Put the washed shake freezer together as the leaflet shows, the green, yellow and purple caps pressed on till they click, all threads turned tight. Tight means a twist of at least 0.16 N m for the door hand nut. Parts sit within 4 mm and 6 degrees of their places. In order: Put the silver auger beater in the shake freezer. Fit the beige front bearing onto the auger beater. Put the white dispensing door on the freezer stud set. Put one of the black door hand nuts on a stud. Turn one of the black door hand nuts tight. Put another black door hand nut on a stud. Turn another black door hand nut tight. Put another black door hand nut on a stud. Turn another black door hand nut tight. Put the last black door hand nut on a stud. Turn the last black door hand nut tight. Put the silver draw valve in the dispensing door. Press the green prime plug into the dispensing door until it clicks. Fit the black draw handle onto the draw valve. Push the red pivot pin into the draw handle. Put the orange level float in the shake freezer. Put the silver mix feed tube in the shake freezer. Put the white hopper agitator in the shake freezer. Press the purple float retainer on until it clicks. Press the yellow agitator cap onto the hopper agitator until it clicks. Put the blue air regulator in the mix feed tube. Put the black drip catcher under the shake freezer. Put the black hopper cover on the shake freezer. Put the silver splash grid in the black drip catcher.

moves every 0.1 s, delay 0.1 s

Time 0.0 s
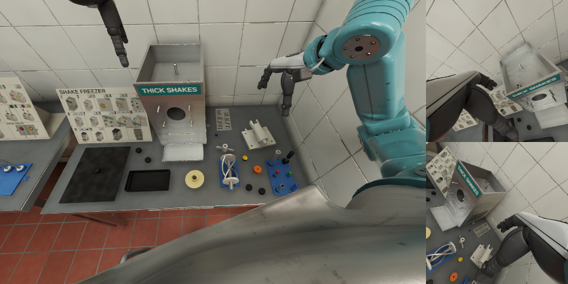C556 R540568335500600500464500593096t515488623i521606624m504606625e599571302 L446542346500600500536500407096t515512623i521394624m504394625e405520275

hold
L498502498
L495505495501501500500
L488512489502501501500
L481519483503502501500
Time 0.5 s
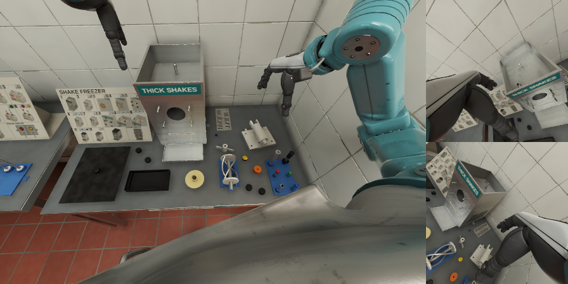C556 R540568335500600500464500593096t515488623i521606624m504606625e599571302 L443545344499600502535502406096t515512623i521394624m504394625e401522273

L474526478504502501500
L470530474505503501500
L468533471506503501500
L468533470506503502500
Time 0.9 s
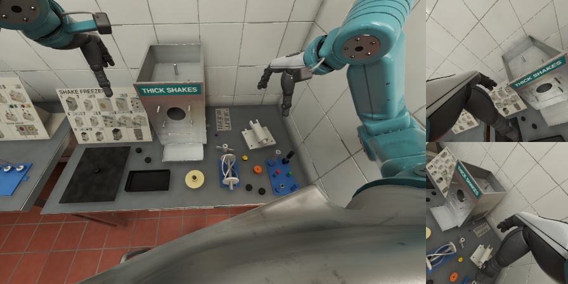C556 R540568335500600500464500593096t515488623i521606624m504606625e599571302 L431557333498599510531510405096t515512623i521394624m504394625e386532260

L468533470505503502500e467519454
L468533470505504501500e470517449
L467533471505504501500e474516445
L467534471505503502500
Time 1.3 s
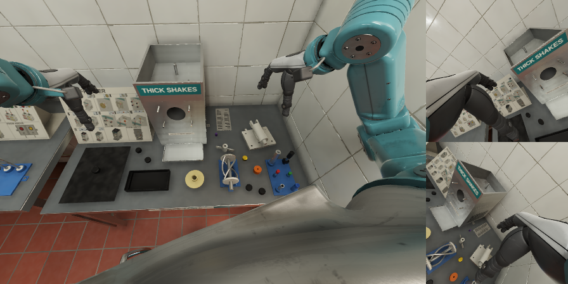C556 R540568335500600500464500593096t515488623i521606624m504606625e599571303 L418571321496598518525519405096t515512623i521394624m504394625e373540238

L467533471505503502500
L468534470505503502500
L470531472505503501500
L473527476505503501500
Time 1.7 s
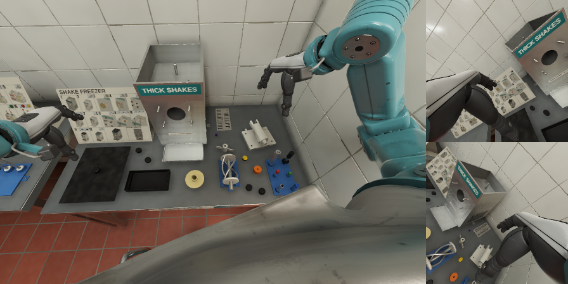C556 R540568335500600500464500593096t515488623i521606624m504606625e599571302 L404585309494596526520527406096t515512623i521394624m504394625e368543213

L479521482504502501500
L487514488
L493507494501500500500
hold
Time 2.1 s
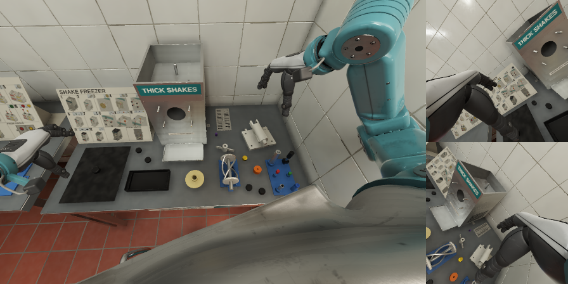C556 R540568335500600500464500593096t515488623i521606624m504606625e599571302 L397592303494595531518531407096t515512623i521394624m504394625e368542203

hold
hold
B500503499
B499510495
B499520491
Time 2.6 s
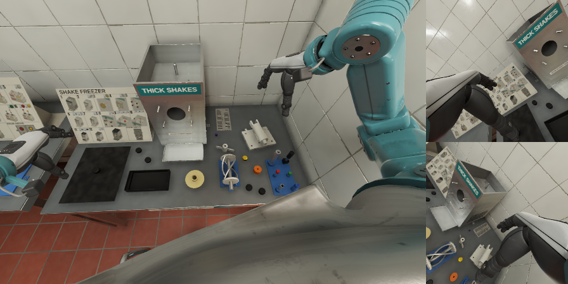C556 R539569335500600500464500593096t515488623i521606624m504606625e598571301 L397592303494595530518531407096t515512623i521394624m504394625e367542202

B499529487
B498538483
B498546479
B498553476
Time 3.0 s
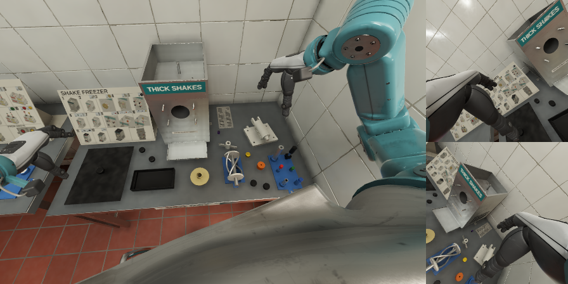C556 R540569335500600500464500593096t515488623i521606624m504606625e597571300 L397592303494595530518531407096t515512623i521394624m504394625e365542202

B498558473
B498562471
B498565470
B498566470
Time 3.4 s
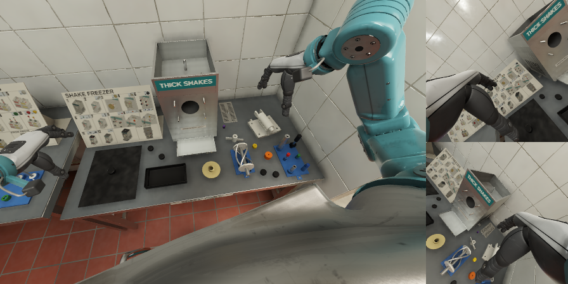C556 R540568335500600500464500593096t515488623i521606624m504606625e597571300 L397592303494595530518531407096t515512623i521394624m504394625e364542203

B498565470
B497564471
B497561472
B498556474
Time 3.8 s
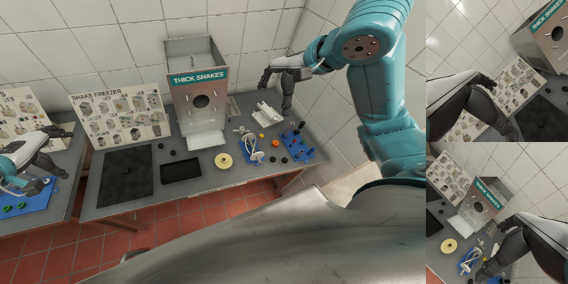C556 R540568335500600500464500593096t515488623i521606624m504606625e597571300 L397592303494595530518531407096t515512623i521394624m504394625e365542203

B499550477
B498543481
B498535484
B499526488
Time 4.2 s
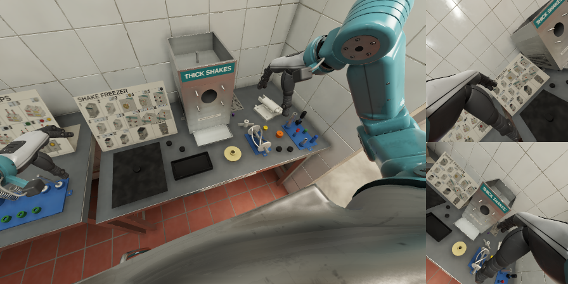C556 R540568335500600500464500593096t515488623i521606624m504606625e599571301 L398592303494595530518531407096t515512623i521394624m504394625e367542203

B499517492
B499508496
hold
hold
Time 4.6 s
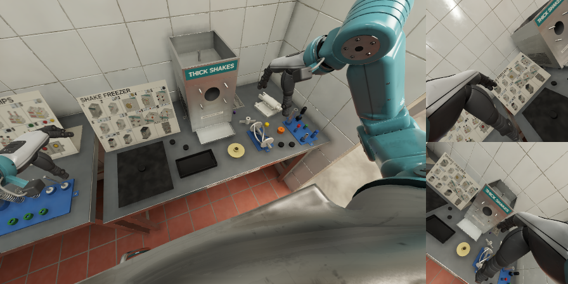C556 R540568335500600500464500593096t515488623i521606624m504606625e600571303 L398592303494595530518531407096t515512623i521394624m504394625e369542203

hold
hold
hold
hold
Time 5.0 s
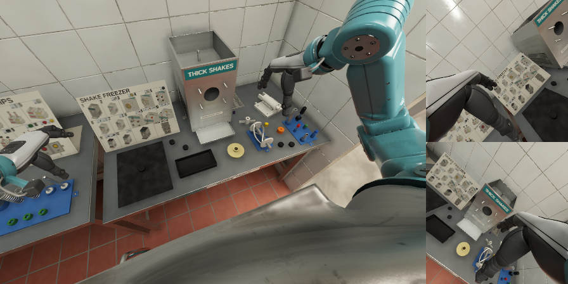C556 R540568335500600500464500593096t515488623i521606624m504606625e599571302 L397592303494595530518531407096t515512623i521394624m504394625e368542203

hold
hold
Ri501500500
Rm501500500
Ri502500500m502500500
Rm502500500
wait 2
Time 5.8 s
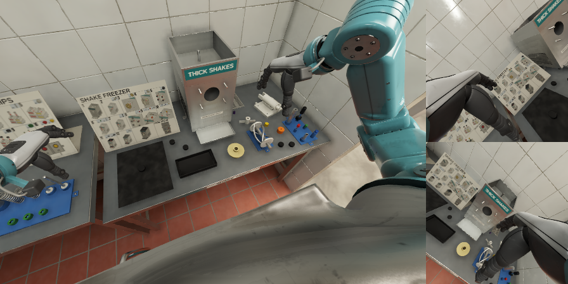C556 R540568335500600500464500593096t515488623i523606624m506606625e599571302 L397592303494595530518531407096t515512623i521394624m504394625e368542203

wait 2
R502505502500500501500t500504501i501493501m500496500e507500493
R506511504t500509501i501487501m500490500e516500485
R512521507501500503500t500511501i500486501m500488500e527500470
R516530510501500504500t500513500i500489500m500488500e532501460
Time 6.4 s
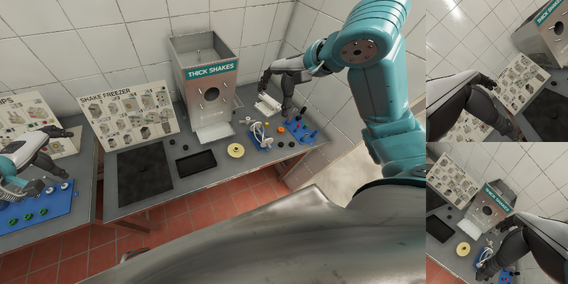C556 R541572336499600500464499593089t515494624i524596626m506600625e606571296 L397592303494595530518531407096t515512623i521394624m504394625e368542203

R520538513502500505500t500507500i500496500m500495500e524512453
R523544516502501506500t500505500i500497500m500495500e511524451
R524547516502501506500t500503500m500498500e501529452
R525547516502501505500t500509500i500496500m500496500
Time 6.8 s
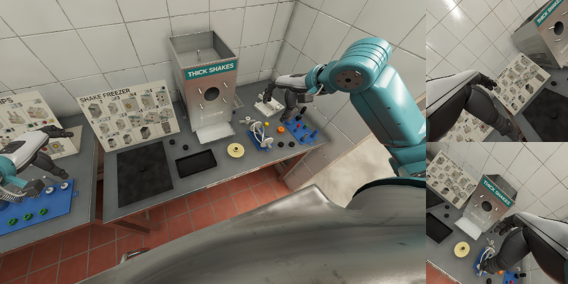C556 R550588342490600502465495594071t515504624i524588626m506591625e612579276 L397591303494595530518531407096t515512623i521394624m504394625e368542202

R525547516502501505500t500501500i500501500m501500500
R525548516502501506500t500506500i500497500m500496500
R524548516502501506500t500497500i500501500m500499500
R524547516502501506500
